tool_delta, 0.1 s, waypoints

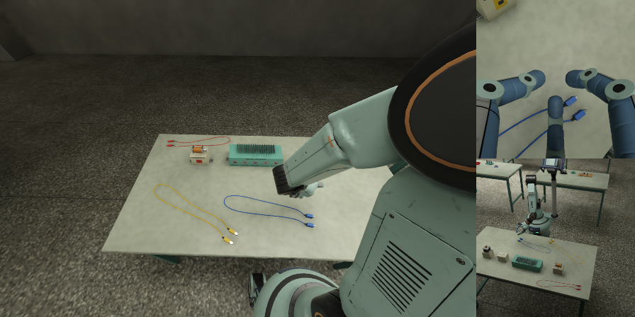R 282 555 309, 58 74 34, 36 14 -92, 26, tips 0 -21 147, 18 10 146, -18 10 146. Base. Camera 735, 0 78 62, 100 0 0

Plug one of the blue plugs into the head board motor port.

R484530510485501494499i500500501m500500501 B501500500
